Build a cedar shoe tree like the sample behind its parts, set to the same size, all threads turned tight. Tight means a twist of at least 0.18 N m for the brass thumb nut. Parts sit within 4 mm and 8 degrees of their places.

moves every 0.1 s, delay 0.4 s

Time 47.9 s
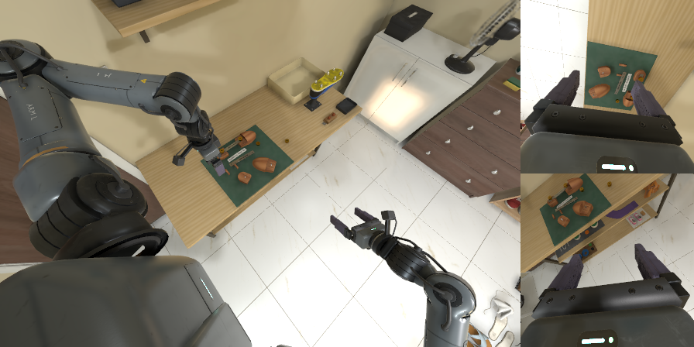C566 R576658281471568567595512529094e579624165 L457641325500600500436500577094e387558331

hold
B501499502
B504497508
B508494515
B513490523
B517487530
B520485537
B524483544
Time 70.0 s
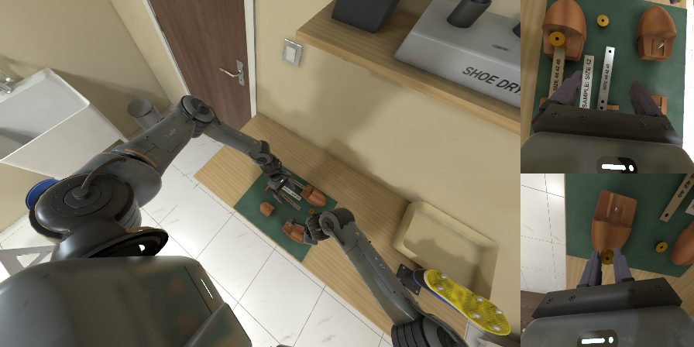C566 R546708269500600500523500597024e576610209 L530713317545581461434500425086e446602341

L504515496
L503510498
L502505499
hold
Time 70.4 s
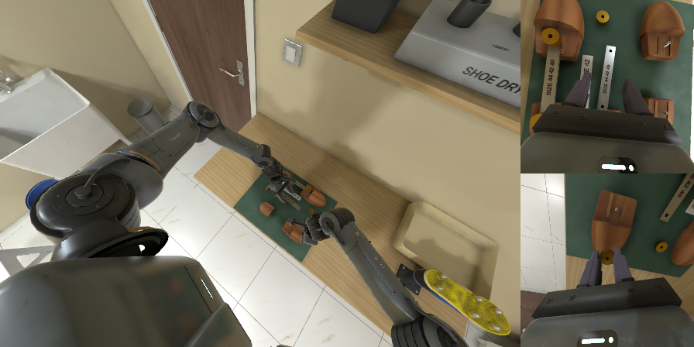C566 R546708269500600500523500597024e576610209 L532719315544581461434500425050e449606339

L500500500
hold
hold
hold
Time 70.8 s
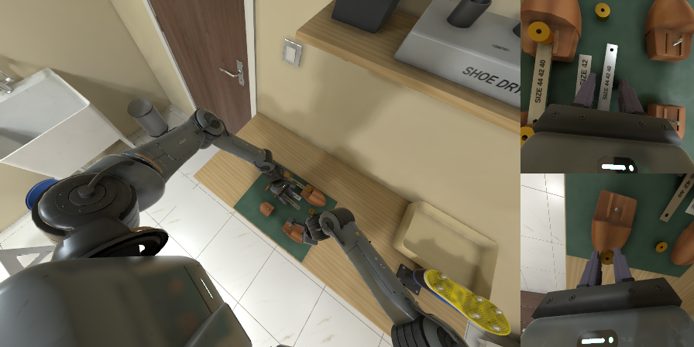C566 R546708269500600500523500597024e576610209 L533724314544581461434500425042e452610336

L500500500500500500460
L500500500500500500460
L500500500500500500460
hold
hold
L500500500500500500474
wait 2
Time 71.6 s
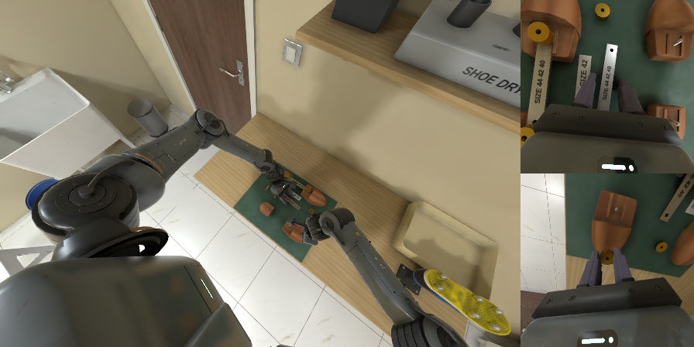C566 R546708269500600500523500597024e576610209 L533724314544581461434500425034e452610336

L499496499
L498488497
L494482490501499498500
L487480477502498495500
L481483467503498493500
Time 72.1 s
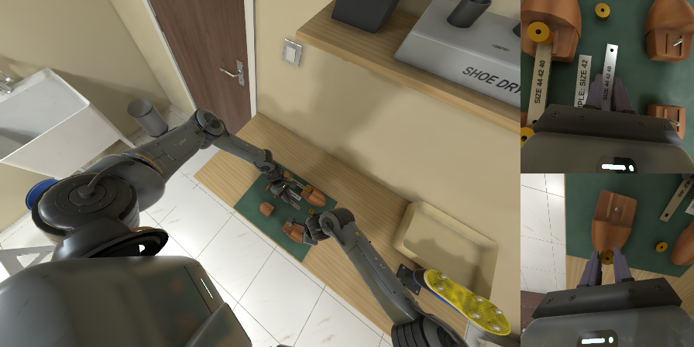C566 R546708269500600500523500597024e576610209 L533724314544581461434500425019e452610336

L478487462504497492500
L480491464503497493500
L483494470503498494500
L488497479502499495500e490504498
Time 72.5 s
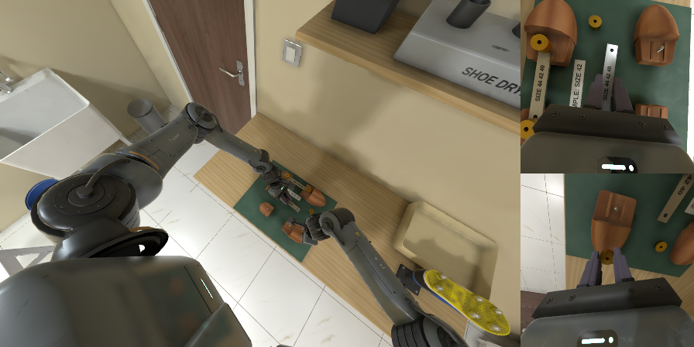C566 R546708270500600500523500597024e576610209 L530717308548580463435504424019e445606340

L493502488501499497500
L497503495
hold
hold
